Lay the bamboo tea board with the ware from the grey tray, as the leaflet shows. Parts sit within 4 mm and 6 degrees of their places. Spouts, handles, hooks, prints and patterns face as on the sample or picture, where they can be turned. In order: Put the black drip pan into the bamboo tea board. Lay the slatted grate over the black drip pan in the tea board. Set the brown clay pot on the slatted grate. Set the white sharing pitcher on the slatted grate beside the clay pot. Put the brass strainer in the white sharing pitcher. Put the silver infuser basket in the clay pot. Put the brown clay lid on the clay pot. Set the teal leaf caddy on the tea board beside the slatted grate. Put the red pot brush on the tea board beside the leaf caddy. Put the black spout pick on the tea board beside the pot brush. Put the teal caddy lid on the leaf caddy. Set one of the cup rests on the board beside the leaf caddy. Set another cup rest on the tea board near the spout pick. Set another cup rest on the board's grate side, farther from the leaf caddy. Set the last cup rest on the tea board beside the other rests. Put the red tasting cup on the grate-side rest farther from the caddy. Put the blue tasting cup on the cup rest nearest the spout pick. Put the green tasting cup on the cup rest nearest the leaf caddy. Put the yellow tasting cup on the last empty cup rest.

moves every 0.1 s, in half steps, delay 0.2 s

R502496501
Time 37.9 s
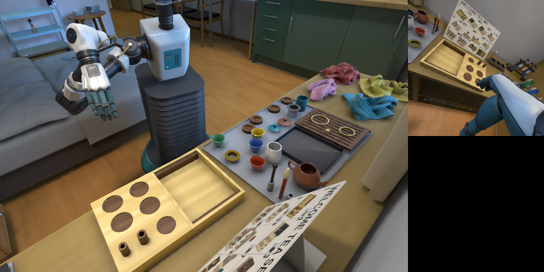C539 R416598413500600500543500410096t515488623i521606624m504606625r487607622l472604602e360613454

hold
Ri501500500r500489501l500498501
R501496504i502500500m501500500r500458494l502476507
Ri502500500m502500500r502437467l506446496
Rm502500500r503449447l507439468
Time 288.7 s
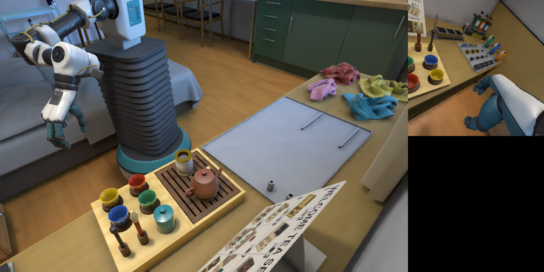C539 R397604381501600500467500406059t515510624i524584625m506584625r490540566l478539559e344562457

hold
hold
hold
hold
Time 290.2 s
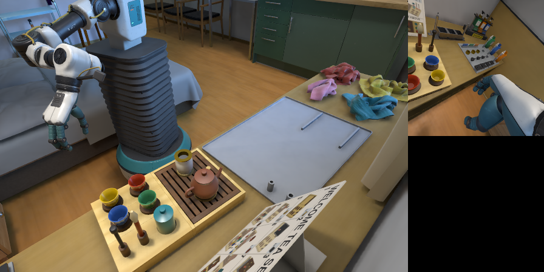C539 R399605380500600500467500406059t515510624i524584625m506584625r490540566l478539559e344563457

done
